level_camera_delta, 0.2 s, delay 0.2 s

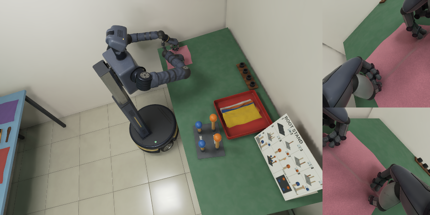R -139 1475 1351, 1 100 1, 93 -1 38, 15, tips 15 23 124, 23 54 125, 6 52 125, -10 40 66, -21 39 60. L -173 1477 1527, 1 100 0, -100 1 3, 0, tips 16 -38 121, 22 -56 123, 6 -44 122, -9 -40 61, -21 -40 55. Base. Camera 1489, -18 84 51, 98 21 0

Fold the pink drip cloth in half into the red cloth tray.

R499501500500500500501t500499500i500494500m500501500l500500500 L499500501500500500510t498511504i502502503m501498503r499500505l499501504 B500500500
